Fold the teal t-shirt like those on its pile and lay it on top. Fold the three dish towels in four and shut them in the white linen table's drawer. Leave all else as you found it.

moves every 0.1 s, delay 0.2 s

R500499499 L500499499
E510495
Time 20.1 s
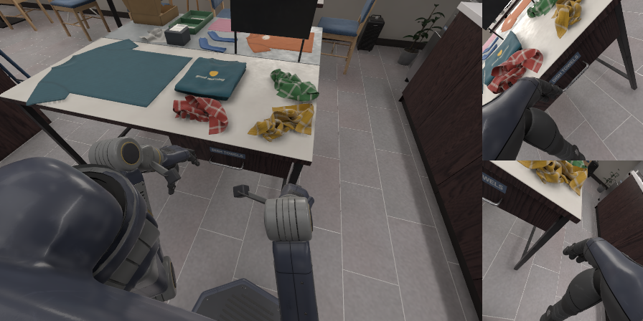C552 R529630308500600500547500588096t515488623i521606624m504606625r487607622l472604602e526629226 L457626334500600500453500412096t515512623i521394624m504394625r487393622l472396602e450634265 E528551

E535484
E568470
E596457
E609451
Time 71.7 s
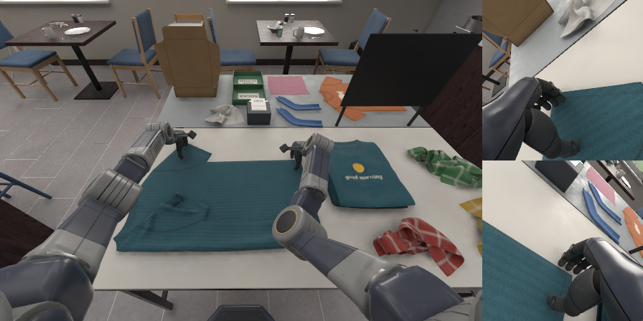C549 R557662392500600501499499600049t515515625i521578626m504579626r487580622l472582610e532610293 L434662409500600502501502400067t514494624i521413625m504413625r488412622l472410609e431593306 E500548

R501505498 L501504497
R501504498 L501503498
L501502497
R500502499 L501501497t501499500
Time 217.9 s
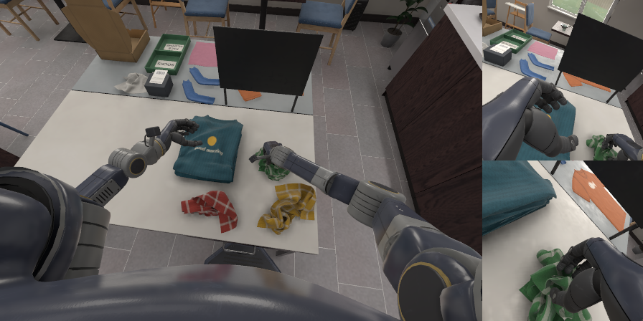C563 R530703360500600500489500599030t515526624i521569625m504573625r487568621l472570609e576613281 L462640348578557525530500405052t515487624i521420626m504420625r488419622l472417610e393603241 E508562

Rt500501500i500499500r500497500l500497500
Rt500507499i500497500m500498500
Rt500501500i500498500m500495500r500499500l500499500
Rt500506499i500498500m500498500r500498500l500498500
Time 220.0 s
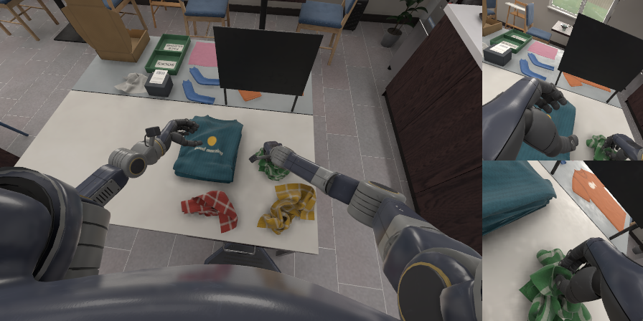C563 R530703360500600500489500599000t515546621i521558625m504558624r487557622l472558609e576613281 L462640348578557525530500405052t515487624i521420626m504420625r488419622l472417610e393603241 E508562

R502478499t502511495i499489496r500499500l500499500e513493501
R502475498r500499500
R502475498
R503475499501499500500
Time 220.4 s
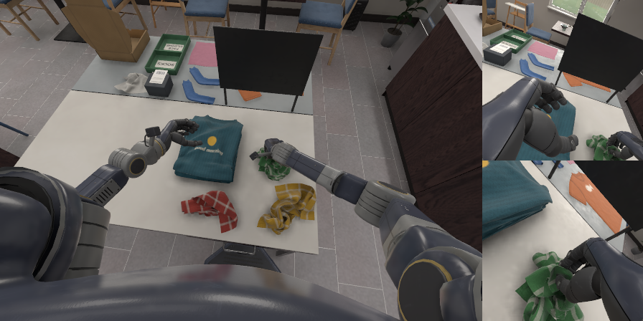C563 R530696360500600500489500599000t515546621i521558625m504557624r487555622l472557609e581612280 L462640348578557525530500405052t515487624i521420626m504420625r488419622l472417610e393603241 E508562

R503474498502499501500
R503475498503499501500e514495495
R504475498504499500500e513494496
R504475498503499500500
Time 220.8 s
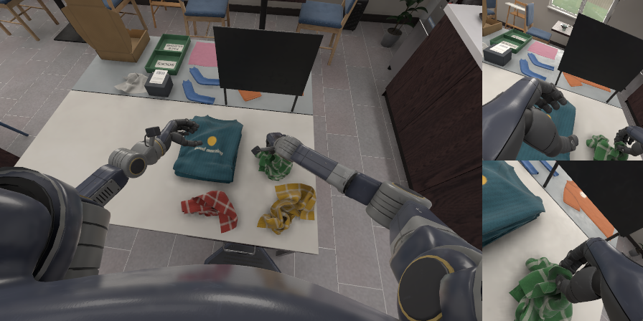C563 R531685359499600501488498599000t515546621i520558625m504557624r487554622l472556609e587610278 L462640348578557525530500405052t515487624i521420626m504420625r488419622l472417610e393603241 E508562

R503475498503498501500
R503475498503498501500
R504475497503499500500
R504475497503499500500
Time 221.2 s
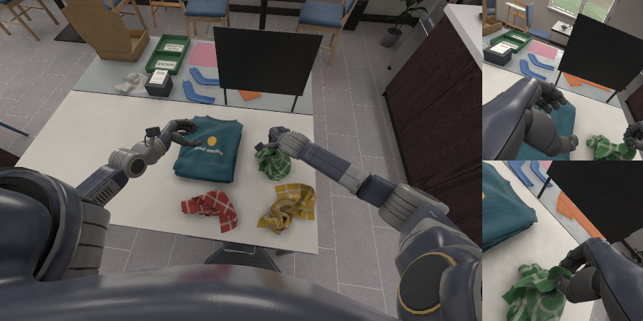C563 R532675359499600507486493599000t515546621i520558625m504557624r487554622l472556609e592608276 L462640348578557525530500405052t515487624i521420626m504420625r488419622l472417610e393603241 E508562

R504475498503499501500e511493498
R504479498503499501500e510493499
R503485498502499500500
R501492498
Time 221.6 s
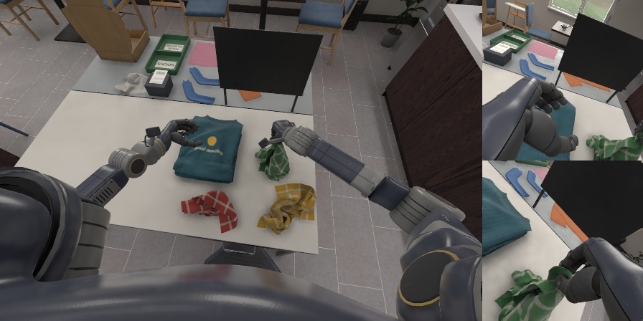C563 R534663359498599511485488598000t515546621i520558625m504557624r487554622l472556609e597606273 L462640348578557525530500405052t515487624i521420626m504420625r488419622l472417610e393603241 E508562

R500497499
R500499499
hold
hold
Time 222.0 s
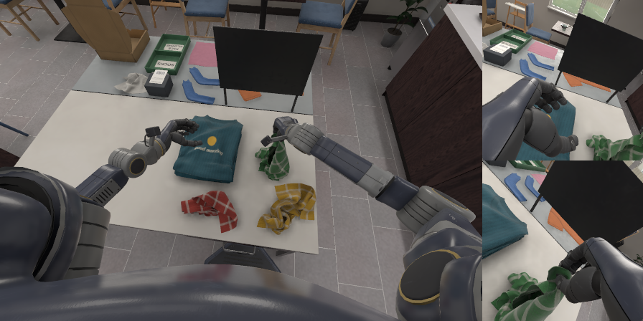C563 R534659359498599513484487598000t515546621i520558625m504557624r487554622l472556609e599605273 L462640348578557525530500405052t515487624i521420626m504420625r488419622l472417610e392603241 E508562

hold
hold
hold
R501494498501499500500
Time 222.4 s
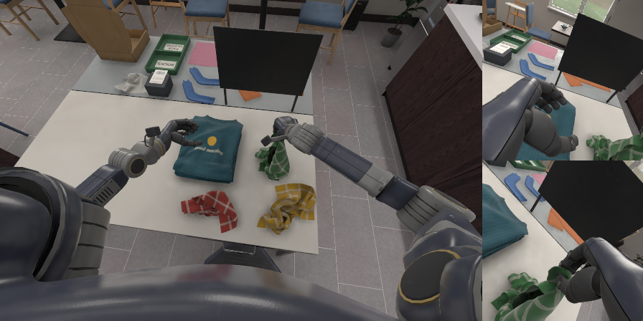C563 R534659359498599513484487598000t515546621i520558625m504557624r487554622l472556609e599605273 L462640348578557525530500405052t515487624i521420626m504420625r488419622l472417610e393603241 E508562

R501487498502499501500
R502480497503499501500
R502474497504498501500
R502472497504497501500e511490499
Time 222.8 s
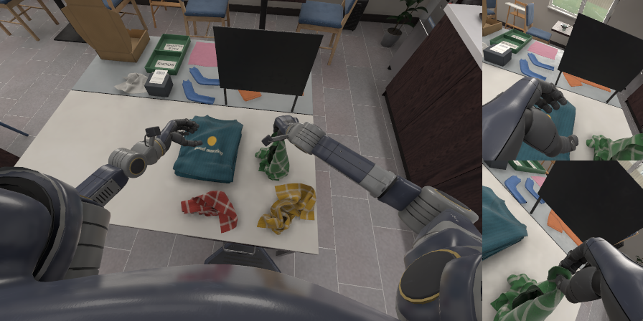C563 R534657358497599514483485597000t515546621i520558625m504557624r487554622l472556609e600604272 L462640348578557525530500405052t515487624i521420626m504420625r488419622l472417610e393603241 E508562

R502472496504497501500e511488499
R502473496504497501500
R502473496504497501500
R502472497504498501500
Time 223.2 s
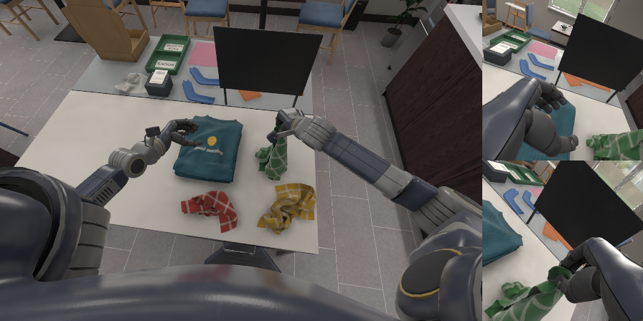C563 R535645358495598520480479596000t515546621i520558625m504557624r487554622l472556609e604601271 L462640348578557525530500405052t515487624i521420626m504420625r488419622l472417610e392603241 E508562

R502472497503498501500
R502472497503497500500e510487501
R502472496504497501500e510487500
R502472496504498501500e509488499
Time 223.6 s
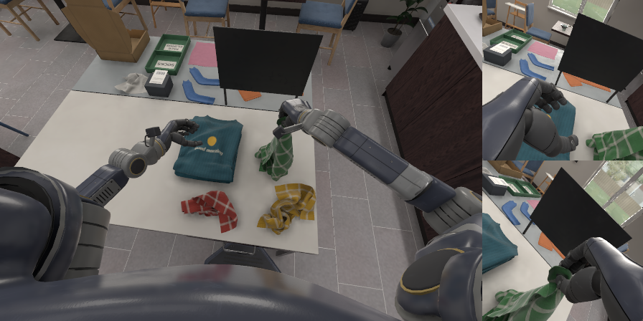C563 R536633357493596525476474594000t515546621i520558625m504557624r487554622l472556609e608597270 L462641348578557525530500405052t515487624i521420626m504420625r488419622l472417610e392603241 E508562

R502473497504498501500e508489500
R501479497503498501500
R501485497502498500500
R501491498501499500500
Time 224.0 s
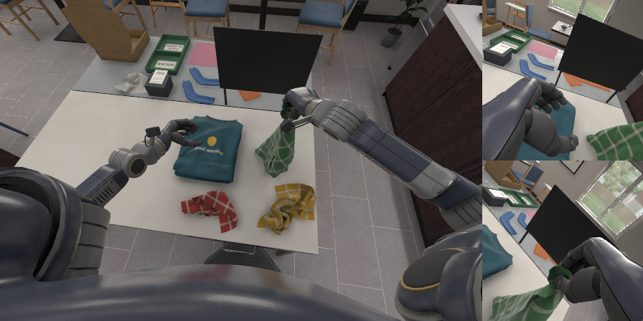C563 R536621356490595531473468591000t515546621i520558625m504557624r487554622l472556609e612592270 L462640348578557525530500405052t515487624i521420626m504420625r488419622l472417610e392603241 E508562

hold
hold
hold
hold
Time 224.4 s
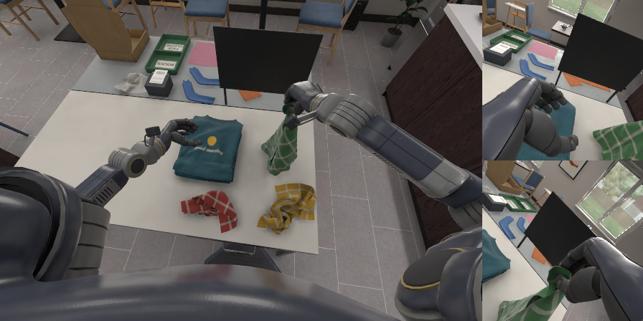C563 R537617356490594532472466590000t515546621i520558625m504557624r487554622l472556609e613590270 L462640348578557525530500405052t515487624i521420626m504420625r488419622l472417610e392603241 E508562

hold
hold
hold
hold
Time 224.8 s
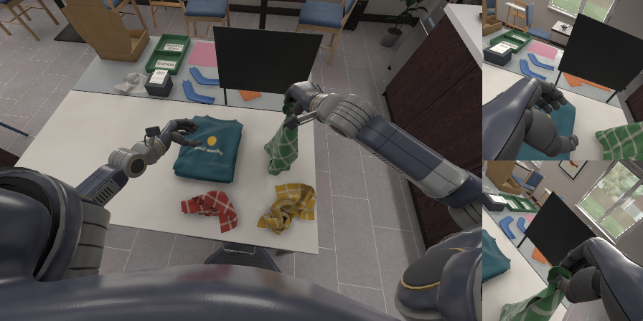C563 R537617356490594532472466590000t515546621i520558625m504557624r487554622l472556609e613590270 L462640348578557525530500405052t515487624i521420626m504420625r488419622l472417610e392603241 E508562

hold
hold
hold
hold
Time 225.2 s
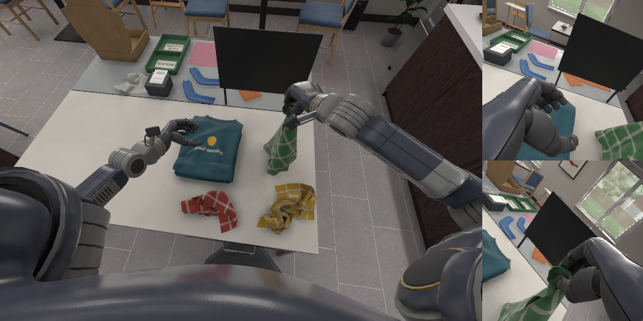C563 R537617356490594532472466590000t515546621i520558625m504557624r487554622l472556609e613590270 L462640348578557525530500405052t515487624i521420626m504420625r488419622l472417610e392603241 E508562

hold
hold
hold
hold
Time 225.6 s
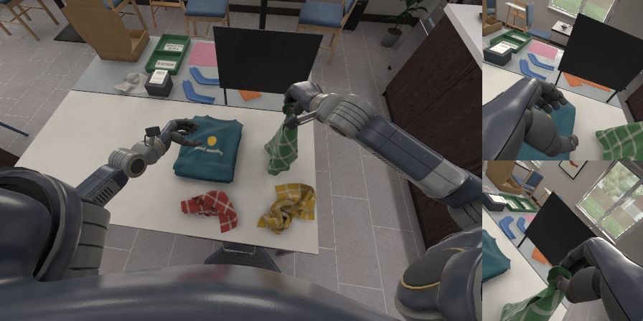C563 R537617356490594532472466590000t515546621i520558625m504557624r487554622l472556609e613590270 L462640348578557525530500405052t515487624i521420626m504420625r488419622l472417610e392603241 E508562

hold
hold
hold
R500496499501502500500
R500492498501505500500
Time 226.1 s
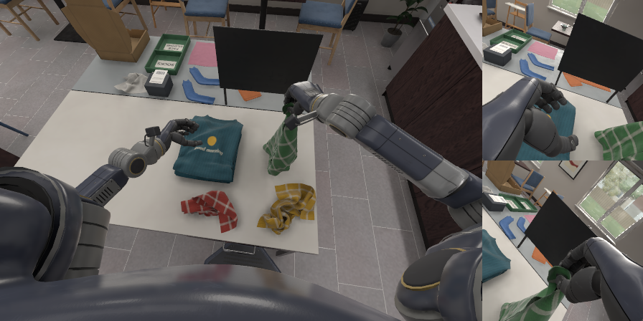C563 R537617356490594532472466590000t515546621i520558625m504557624r487554622l472556609e613590270 L462640348578557525530500405052t515487624i521420626m504420625r488419622l472417610e392603241 E508562

R500488497501507500500
R499485498501509500500
R499484498501510500500
R499483497502510500500
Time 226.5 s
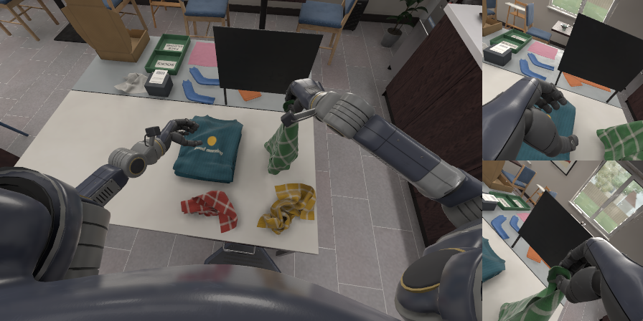C563 R537613356492594534480465591000t515546621i520558625m504557624r487554622l472556609e611591271 L462640348578557525530500405052t515487624i521420626m504420625r488419622l472417610e392603241 E508562

R499483497502510500500
R500484497501510499500e491494517
R500484497501510499500e491492518
R499484497501510500500e490493517
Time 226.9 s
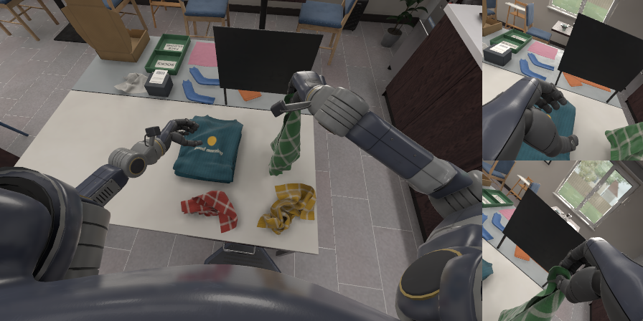C563 R536606355497593537494463593000t515546621i520558625m504557624r487554622l472556609e607592276 L462640348578557525530500405052t515487624i521420626m504420625r488419622l472417610e393603241 E508562

R499484498501510500500e489494517
R500484498502510500500e487492518
R500484497502510500500
R500484497501510499500
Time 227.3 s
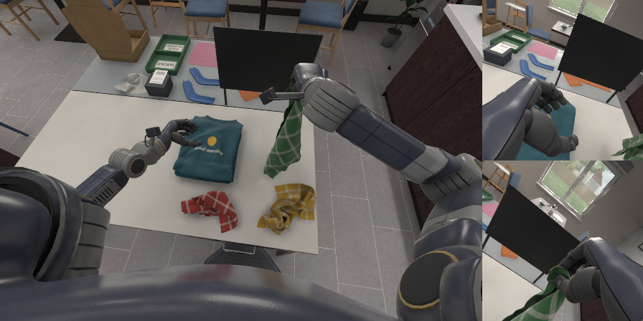C563 R536599355504592538508462592000t515546621i520558625m504557624r487554622l472556609e603589284 L462641348578557525530500405052t515487624i521420626m504420625r488419622l472417610e393603241 E508562

R500483498501510499500
R499484498501510500500
R499484497501510500500
R500485497501510500500
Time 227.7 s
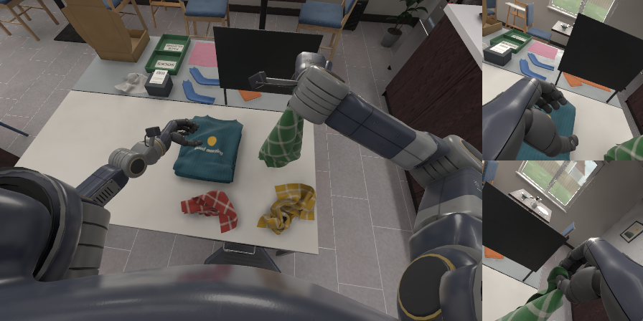C563 R536592354510591539522460589000t515546621i520558625m504557624r487554622l472556609e597585291 L462640348578557525530500405052t515487624i521420626m504420625r488419622l472417610e393603241 E508562

R500487498501508500500
R500491498501506499500
R501495498
hold
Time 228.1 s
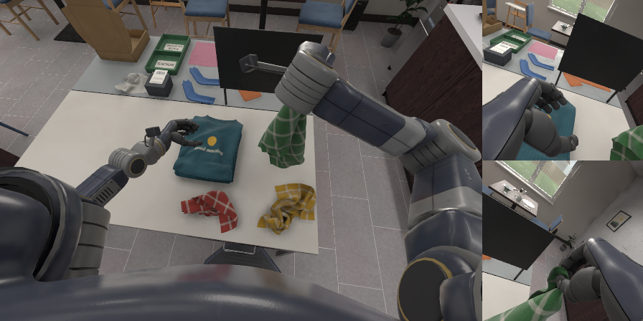C563 R536586353515591539534459585000t515546621i520558625m504557624r487554622l472556609e591582297 L462640348578557525530500405052t515487624i521420626m504420625r488419622l472417610e393603241 E508562

hold
hold
hold
hold
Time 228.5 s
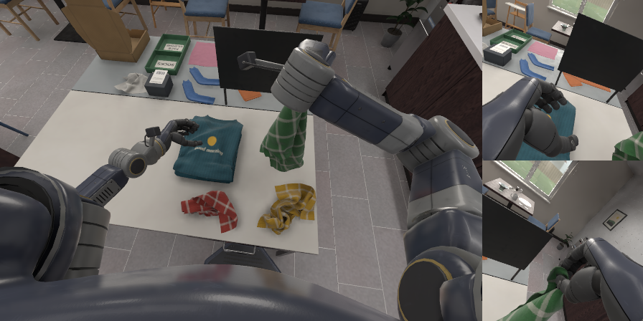C563 R536586353516591539535458584000t515546621i520558625m504557624r487554622l472556609e590581299 L462640348578557525530500405052t515487624i521420626m504420625r488419622l472417610e393603241 E508562

hold
hold
hold
hold
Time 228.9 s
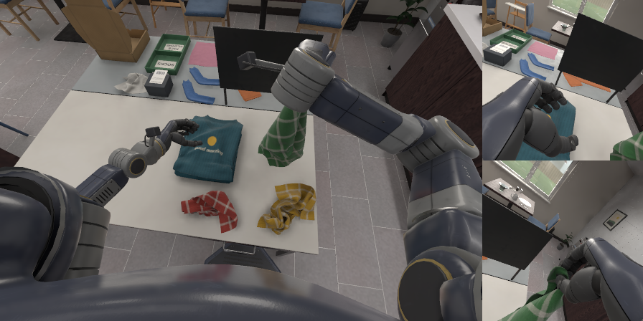C563 R536586353516591539535458584000t515546621i520558625m504557624r487554622l472556609e590581299 L462640348578557525530500405052t515487624i521420626m504420625r488419622l472417610e393603241 E508562

hold
hold
hold
hold
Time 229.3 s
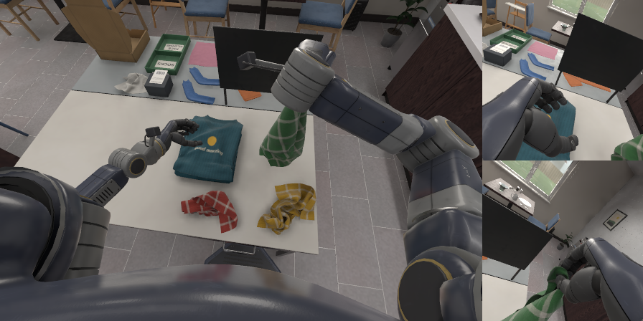C563 R536586353516591539535458584000t515546621i520558625m504557624r487554622l472556609e590581299 L462640348578557525530500405052t515487624i521420626m504420625r488419622l472417610e393603241 E508562

hold
hold
hold
hold
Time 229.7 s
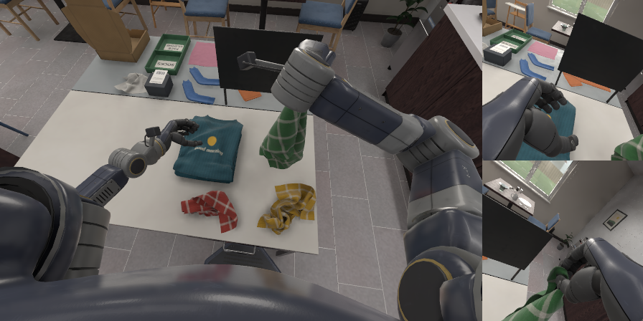C563 R536586353516591539535458584000t515546621i520558625m504557624r487554622l472556609e590581299 L462640348578557525530500405052t515487624i521420626m504420625r488419622l472417610e393603241 E508562

hold
hold
hold
hold
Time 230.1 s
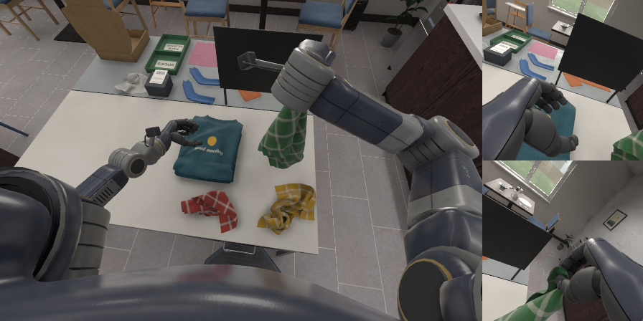C563 R536586353516591539535458584000t515546621i520558625m504557624r487554622l472556609e590581299 L462640348578557525530500405052t515487624i521420626m504420625r488419622l472417610e393603241 E508562

hold
hold
hold
hold
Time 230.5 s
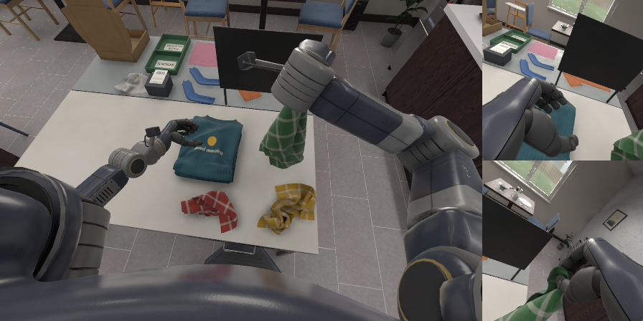C563 R536586353516591539535458584000t515546621i520558625m504557624r487554622l472556609e590581299 L462640348578557525530500405052t515487624i521420626m504420625r488419622l472417610e393603241 E508562

hold
hold
hold
hold
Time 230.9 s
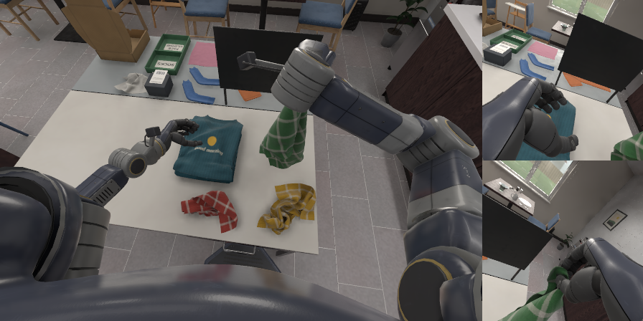C563 R536586353516591539535458584000t515546621i520558625m504557624r487554622l472556609e590581299 L462640348578557525530500405052t515487624i521420626m504420625r488419622l472417610e393603241 E508562

hold
hold
hold
hold
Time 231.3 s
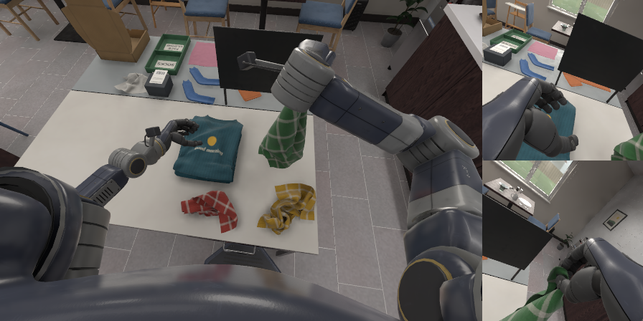C563 R536586353516591539535458584000t515546621i520558625m504557624r487554622l472556609e590581299 L462640348578557525530500405052t515487624i521420626m504420625r488419622l472417610e393603241 E508562

hold
hold
hold
hold
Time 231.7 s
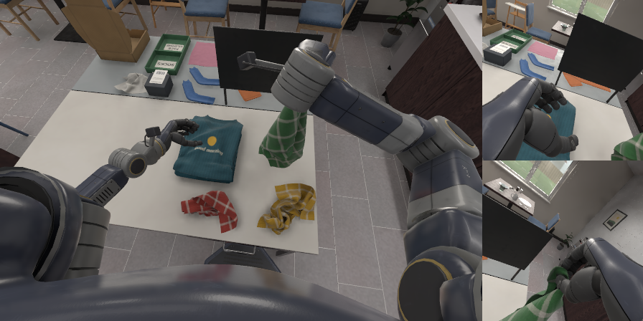C563 R536586353516591539535458584000t515546621i520558625m504557624r487554622l472556609e590581299 L462640348578557525530500405052t515487624i521420626m504420625r488419622l472417610e393603241 E508562

hold
hold
hold
hold
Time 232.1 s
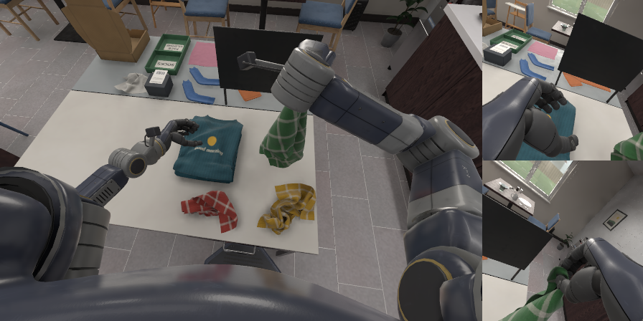C563 R536586353516591539535458584000t515546621i520558625m504557624r487554622l472556609e590581299 L462640348578557525530500405052t515487624i521420626m504420625r488419622l472417610e393603241 E508562

hold
hold
hold
hold
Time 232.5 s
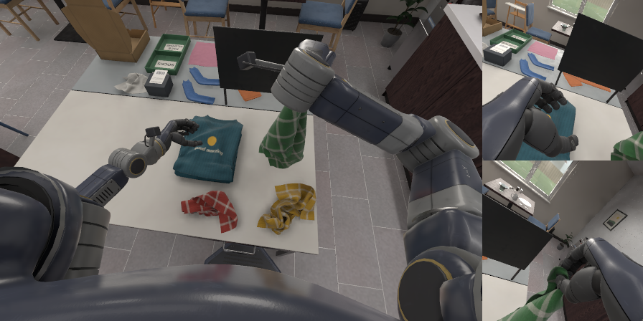C563 R536586353516591539535458584000t515546621i520558625m504557624r487554622l472556609e590581299 L462640348578557525530500405052t515487624i521420626m504420625r488419622l472417610e393603241 E508562

hold
hold
hold
R501499498500498501500
R501499498500496500500
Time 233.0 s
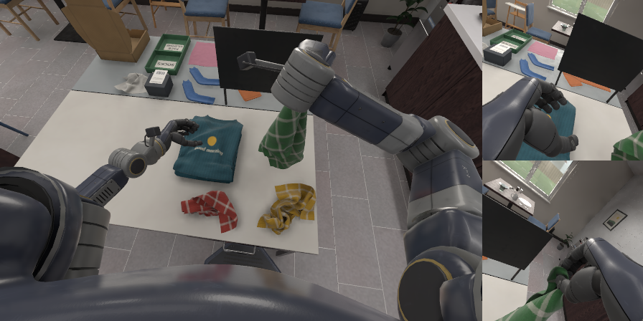C563 R536586353516591539535458584000t515546621i520558625m504557624r487554622l472556609e590581299 L462640348578557525530500405052t515487624i521420626m504420625r488419622l472417610e393603241 E508562

R502499498500493500500e511499493
R502498499501491500500
R502498498501490500500
R501499498500490500500
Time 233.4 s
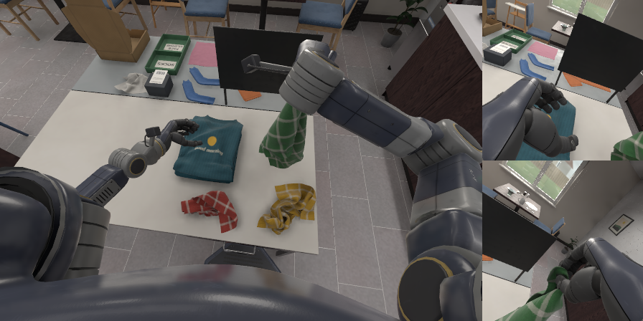C563 R536586353513591540528458586000t515546621i520558625m504557624r487554622l472556609e593581297 L462640348578557525530500405052t515487624i521420626m504420625r488419622l472417610e393603241 E508562

R501498498500490501500
R501498499500490501500
R501499498500490500500
R501499498500490500500
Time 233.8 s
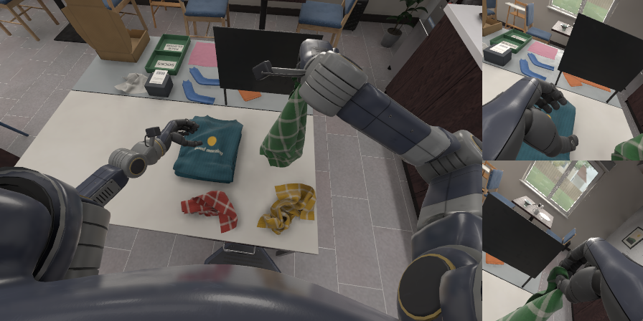C563 R536585353506591542515458590000t515546621i520558625m504557624r487554622l472556609e598583292 L462640348578557525530500405052t515487624i521420626m504420625r488419622l472417610e393603241 E508562

R502499499500490500500e514501487
R502498499500490500500
R501498498500490500500
R501498498501490501500
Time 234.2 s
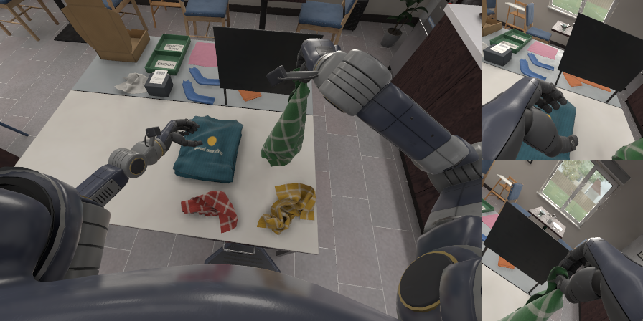C563 R536585354500591542500458591000t515546621i520558625m504557624r487554622l472556609e603584287 L462640348578557525530500405052t515487624i521420626m504420625r488419622l472417610e393603241 E508562

R501498498501490501500
R501499498500490500500i500489496
R501499499500490500500l500499500
R501499499500490500500
